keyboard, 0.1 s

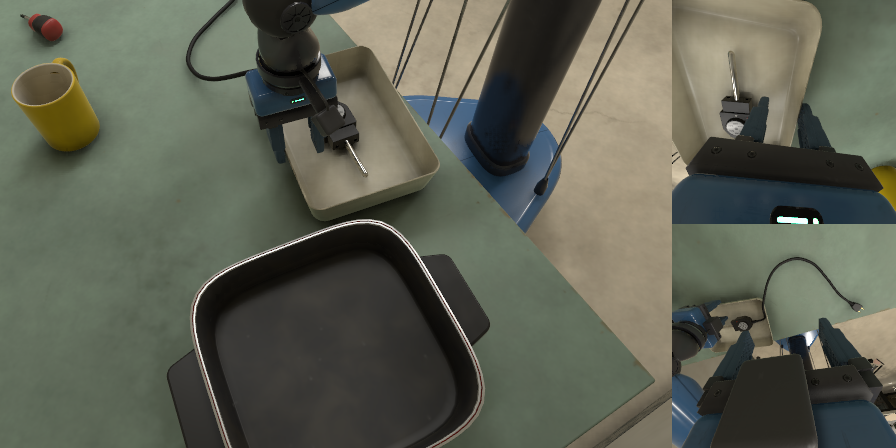R -143 345 632, 0 100 0, -39 0 92, 94. L -53 553 447, 0 100 0, -94 0 -33, 42. Camera 1403, 0 86 51, 100 1 0

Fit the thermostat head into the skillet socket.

L> a1 r10 w2 z3
